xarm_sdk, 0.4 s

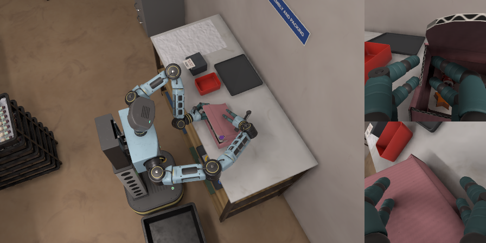R 605 0 898, -2 77 -64, 70 -45 -56, 99, tips 19 -58 131, 19 58 131, -19 58 131, -19 -58 131. L 486 106 903, 96 23 -15, 24 -97 5, 15, tips 18 16 131, 19 -15 131, -19 -16 131, -19 14 131. Base. Camera 90 -712 2519, 12 44 -89, 95 -32 -3
right.set_servo_cartesian([604.7, 0.4, 898.0, -139.0, -31.5, 32.8])
right.set_gripper_position(757)
right.move_thumb(18.8, -58.1, 130.9)
right.move_index(18.6, 57.6, 131.1)
right.move_middle(-18.6, 57.7, 131.3)
right.move_ring(-18.6, -58.3, 130.8)
left.set_servo_cartesian([485.9, 105.6, 902.8, 160.3, -81.1, 33.4])
left.set_gripper_position(113)
left.move_thumb(18.3, 15.6, 130.7)
left.move_index(18.6, -15.4, 130.7)
left.move_middle(-18.6, -16.4, 130.8)
left.move_ring(-18.6, 14.2, 130.8)
base.move(0.0, 0.0, 0.0)

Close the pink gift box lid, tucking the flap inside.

right.set_servo_cartesian([604.2, 0.3, 898.0, -139.1, -31.5, 32.9])
right.set_gripper_position(759)
right.move_thumb(18.8, -58.2, 131.5)
right.move_index(18.6, 57.8, 131.1)
right.move_middle(-18.6, 58.0, 131.2)
right.move_ring(-18.6, -57.7, 131.1)
left.set_servo_cartesian([434.7, 83.1, 904.4, 152.7, -52.5, 49.7])
left.set_gripper_position(140)
left.move_thumb(18.3, 17.5, 130.7)
left.move_index(18.6, -17.3, 131.1)
left.move_middle(-18.6, -17.5, 131.2)
left.move_ring(-18.6, 17.0, 130.8)
base.move(0.1, -0.1, 0.0)
